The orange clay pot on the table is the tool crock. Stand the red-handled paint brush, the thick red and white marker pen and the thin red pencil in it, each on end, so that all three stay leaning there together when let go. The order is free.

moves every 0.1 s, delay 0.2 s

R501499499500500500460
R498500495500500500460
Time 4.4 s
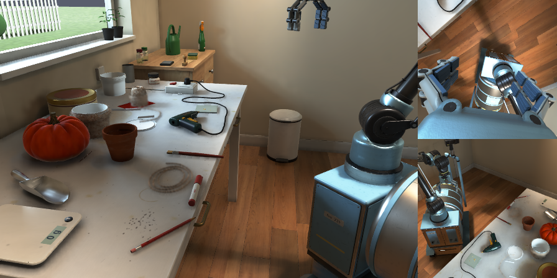C523 R585530562500600500584500555120

R494501490500500500460
R487504481500497500460
R480506471500494500462
R472510462500488500500
R467512455500481500500
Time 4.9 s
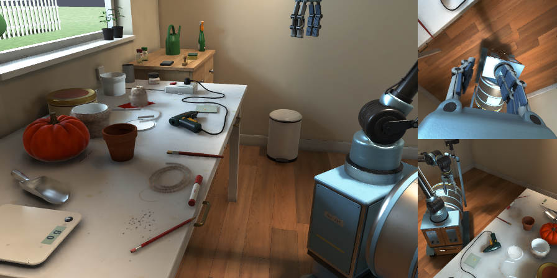C523 R582531557500600500582500557056

R464515452500476500500
R465516451499474500500
R465517451499473500500
R465518451499474501500
R464519452499474501500
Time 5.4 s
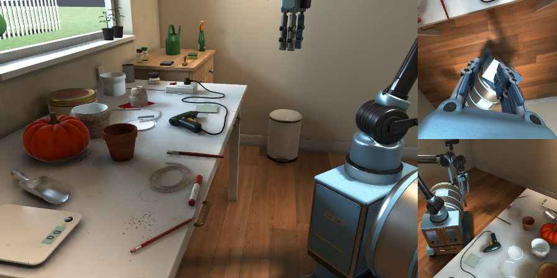C523 R565538535501600501556499583042

R465520453499475500500
R465521453499475500500
R465522453499475500500
R465523453499475500500
R465523453499475500500
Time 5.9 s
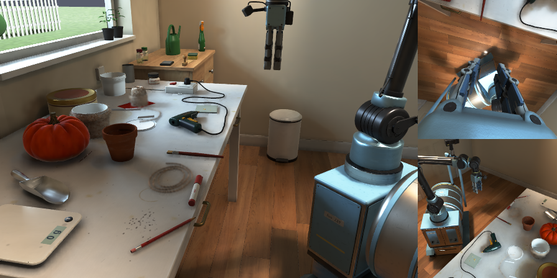C523 R547549511500600501515499599042

R466524454499475501500
R466525455499475501500
R466526455499474500500
R466527455499474500500
R467529456499474500500
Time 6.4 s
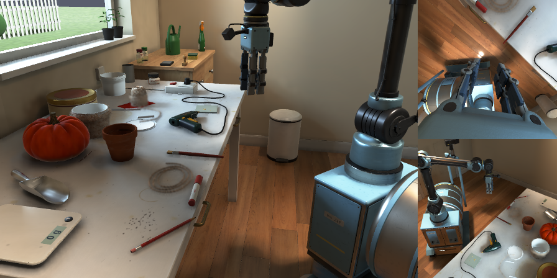C523 R531560490500600501475499597042

R468530457499473501500
R468531457500473501500
R469531458500472500500
R469533459500471500500
R471534461499471500500
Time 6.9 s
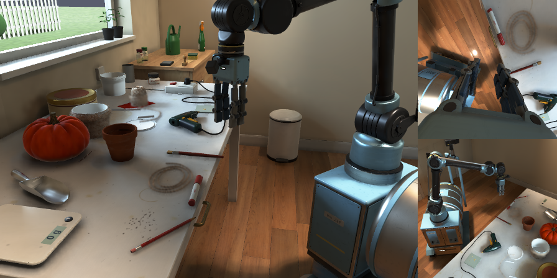C523 R513577466500600501430500571042

R473535464499471501500
R475535466499471501500
R478536469500474500500
R480538473500480500500
R484536478500488500500
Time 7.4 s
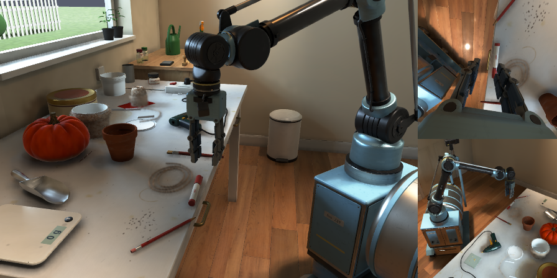C523 R498595447500600500404500527042

R489531484499495501500
R494523490
R497515494
R499508497500500500500
hold
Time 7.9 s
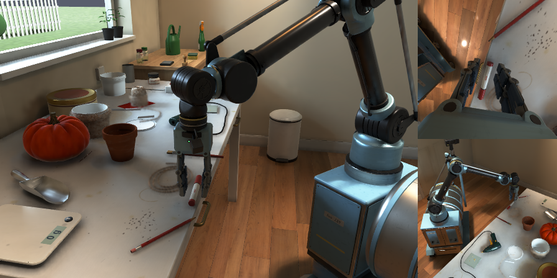C523 R492611438500600500401500512042

hold
R501499499
hold
hold
R501499498
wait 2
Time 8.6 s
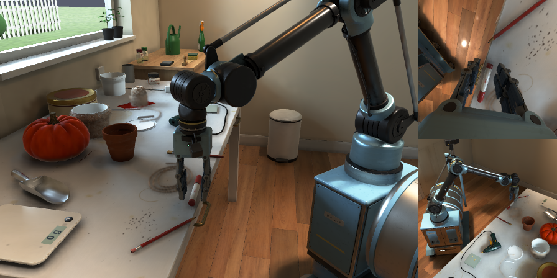C523 R492612438500600500401500512042

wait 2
R500501501
R499503502
R498504503
R498504502
R499504502501500500492
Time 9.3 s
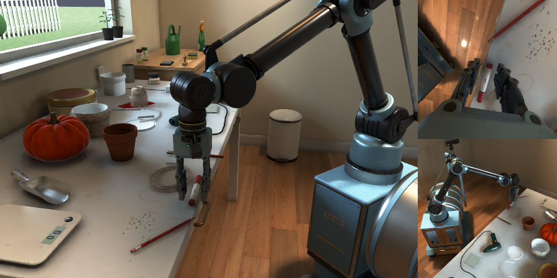C523 R492613438500600500401500512042

R500505500
R500505499
R500504499
R501504500
R501505500
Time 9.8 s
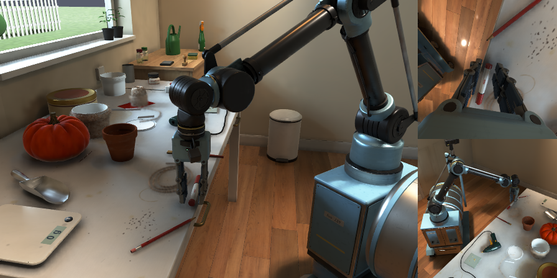C523 R491616439500600500401500512034

R500505499
R500505499
R501505499
R501505499
R501499499
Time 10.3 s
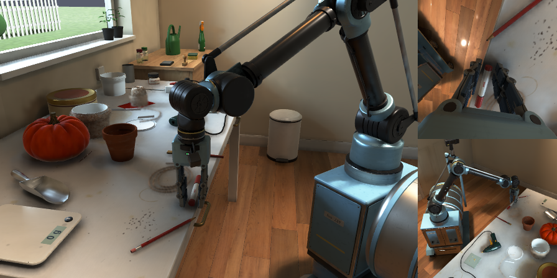C523 R491618439500600500401500512034

hold
hold
hold
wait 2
R500500500500500500466
hold
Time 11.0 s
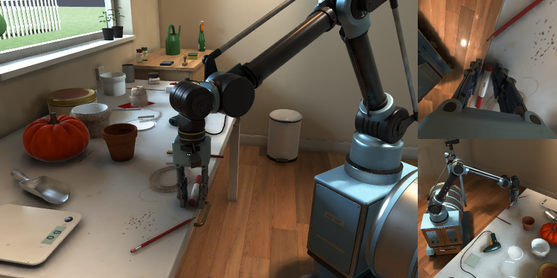C523 R491619439500600500401500512034

hold
hold
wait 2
R500493499
R500486499
R498474502498502500500
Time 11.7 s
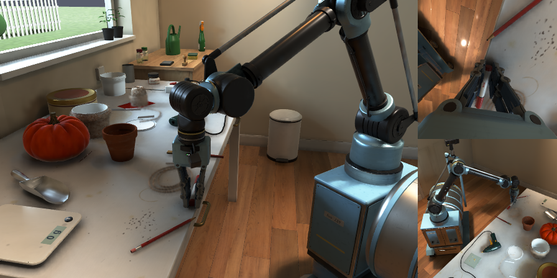C523 R491619439500600500401500512016

R494464507495505501500
R485457516490509502500
R478456524486513503500
R473459529484515504500
R470462532484516506500
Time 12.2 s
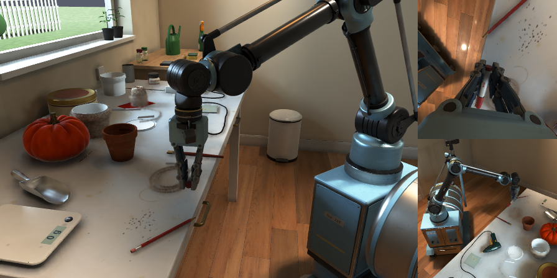C523 R488605442499600494402500518016

R468465534484517507500
R467466535484517508500
R466468536484517509500
R465469537484517510500
R464471537485518512500
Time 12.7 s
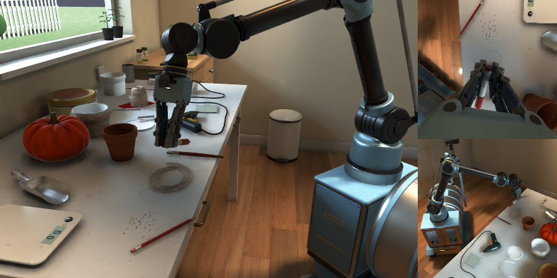C523 R474587457487595470409501542016

R464472538485519513500
R463474539485519514500
R462475539486519516500
R461478539487520517500
R461481538488520517500
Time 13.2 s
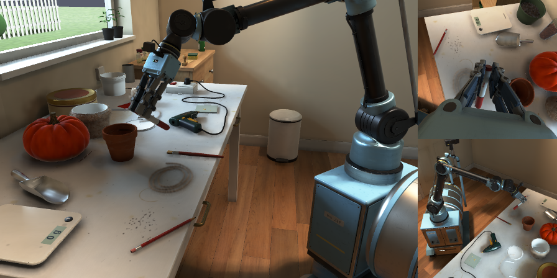C523 R454571478456577454428501570016

R463484536489519517500
R467487532491518517500
R472491528493515514500
R477494522496511511500
R484496514498507507500
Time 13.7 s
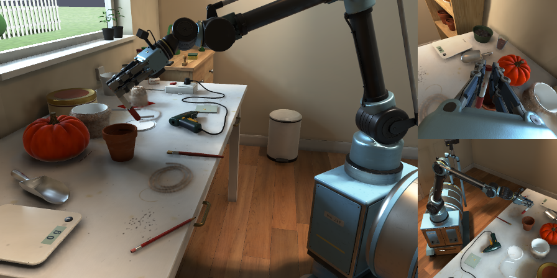C523 R434562497423550460454501589016

R490498508499504504500
R496499503
hold
R501499499
hold
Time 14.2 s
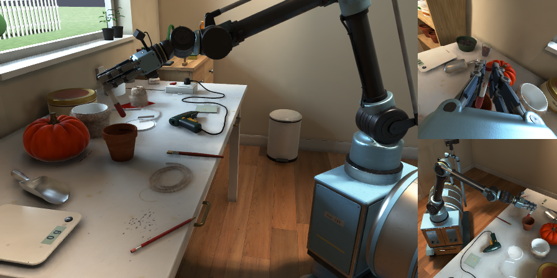C523 R427560504414539467465500594016

R501500499
R501507499
R501516499
R501531499
R502543499
R502548499
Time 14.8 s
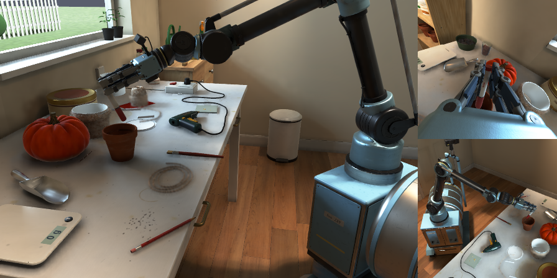C523 R427565504414539467465500594016

R502546499
R501539499
R500531499
R500520499
R500512499
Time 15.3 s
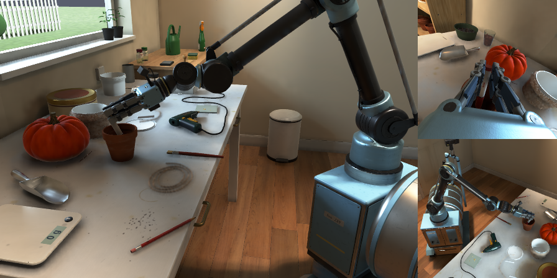C523 R428587504414538467465500594016

R501505499
hold
hold
hold
hold
R501499499500501500516
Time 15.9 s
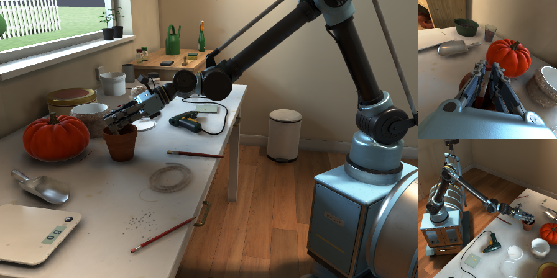C523 R427592504414539467465500594016

hold
hold
R500499499
hold
hold
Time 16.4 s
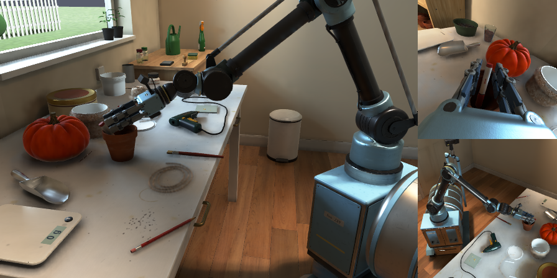C523 R428592504414539468466500594032

hold
R504495500
R510489502
R521483504501501497500
R530481505503503493500
R536483503505507485500
